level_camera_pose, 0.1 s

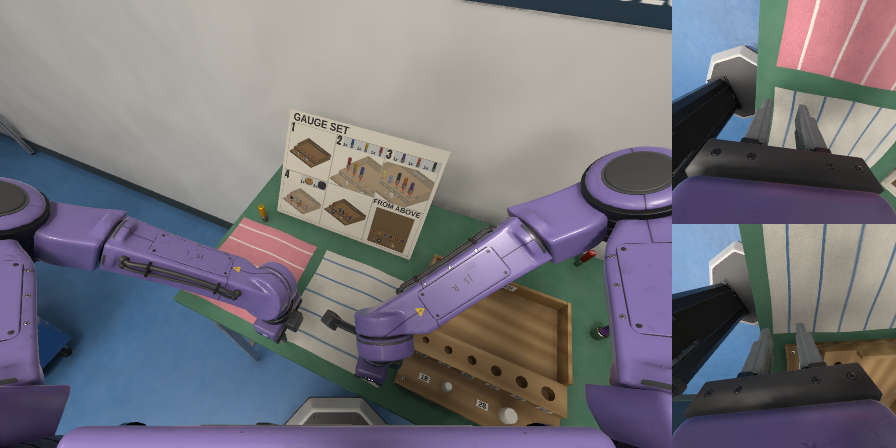R 68 632 121, 0 100 0, 31 0 95, 34. L -112 664 198, 0 100 1, 43 0 90, 35. Base. Head 0 54. Camera 712, 0 81 59, 100 0 0
R517658280500600500531500595034 L472666299500600501543500590035 B500500500 E500500

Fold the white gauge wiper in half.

R519666277500600500542500591034
